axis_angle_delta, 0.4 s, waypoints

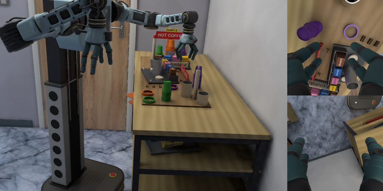R 320 -411 308, 0 0 -100, 0 100 0, 112, tips 19 -66 131, 19 66 131, -19 66 131, -19 -66 131. L 487 310 190, 0 0 -100, -76 -65 0, 57, tips 19 37 131, 19 -36 131, -19 -36 131, -19 36 131. Base. Camera 804 -1301 619, -30 87 -39, 94 35 6

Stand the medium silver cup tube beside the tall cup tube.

right position: 0.0 -0.2 -0.1; rotation: -0.23 -0.12 0.97 0.1; thumb: 0.0 0.0 0.0; index: 0.0 0.0 0.0; middle: 0.0 0.0 0.0; ring: 0.0 0.0 0.0
left position: 0.0 -0.1 0.1; rotation: 0.17 -0.38 0.91 0.3; gripper: 5.8; thumb: 0.0 0.0 0.0; index: 0.0 -0.1 0.0; middle: 0.0 -0.1 0.0; ring: 0.0 0.1 0.0
base: 3.9 -9.2 0.1
